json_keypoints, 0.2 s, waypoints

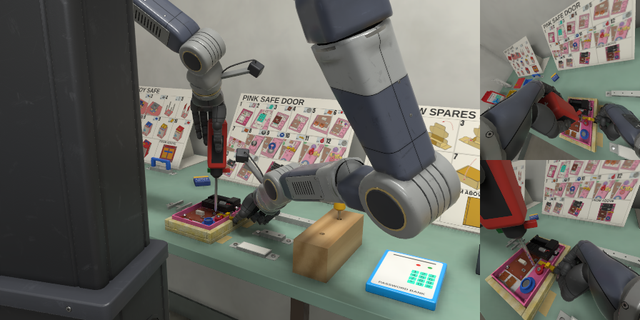R 477 -3 28, 9 66 -74, 99 -14 0, 0, tips 21 44 81, 17 48 124, 6 44 75, -10 40 66, -22 39 60. L 476 40 210, 3 -3 -100, -96 -29 -2, 36, tips 16 -21 124, 22 -72 126, 4 -71 125, -12 -67 120, -28 -84 110. Base. Camera -414 -250 428, 93 25 -27, 26 -97 -1
{"right": {"points": [465.5, -82.8, 116.9, 466.7, -1.7, 27.9, 486.6, -4.4, 27.9], "thumb": [20.9, 43.9, 80.6], "index": [17.2, 47.6, 124.5], "middle": [6.0, 43.6, 74.6], "ring": [-9.9, 40.4, 65.9], "little": [-22.4, 38.7, 60.2]}, "left": {"points": [473.0, 43.9, 330.0, 449.7, 32.2, 209.6, 502.8, 48.5, 210.5], "thumb": [16.4, -20.8, 124.3], "index": [21.7, -71.7, 125.7], "middle": [3.9, -71.0, 125.3], "ring": [-12.0, -66.8, 119.6], "little": [-27.8, -84.2, 109.8]}, "base": [0.0, 0.0, 0.000]}

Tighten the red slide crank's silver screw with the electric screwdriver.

{"right": {"points": [465.5, -83.1, 117.1, 466.8, -2.1, 28.0, 486.6, -4.8, 28.0], "thumb": [20.8, 44.0, 80.7], "index": [17.5, 48.0, 124.9], "middle": [6.1, 43.6, 74.5], "ring": [-9.9, 39.7, 66.1], "little": [-22.9, 38.7, 61.0]}, "left": {"points": [472.5, 45.4, 331.4, 455.3, 37.7, 211.2, 495.0, 43.1, 211.8], "thumb": [19.1, -63.4, 107.2], "index": [20.7, -47.7, 118.5], "middle": [4.2, -60.5, 122.2], "ring": [-11.3, -58.8, 117.1], "little": [-27.7, -84.4, 109.8]}, "base": [0.0, 0.1, 0.000]}
